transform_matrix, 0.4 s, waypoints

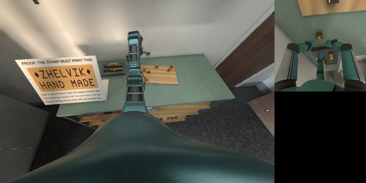R 684 -35 70, 5 25 -97, -73 67 14, 32, tips 0 -24 152, 21 12 153, -21 12 152. Base. Camera 97 -7 599, 50 -5 -86, -11 -99 0
matrix: -0.683 -0.729 0.046 0.684 -0.698 0.669 0.255 -0.035 -0.217 0.142 -0.966 0.070; gripper: 0.032; thumb: 0.000 -0.024 0.152; index: 0.021 0.012 0.153; middle: -0.021 0.012 0.152
base: 0.000 0.000 0.000

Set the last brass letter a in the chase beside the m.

matrix: -0.448 -0.891 0.069 0.685 -0.816 0.439 0.377 -0.031 -0.366 0.112 -0.924 0.065; thumb: 0.000 -0.025 0.153; middle: -0.021 0.013 0.153
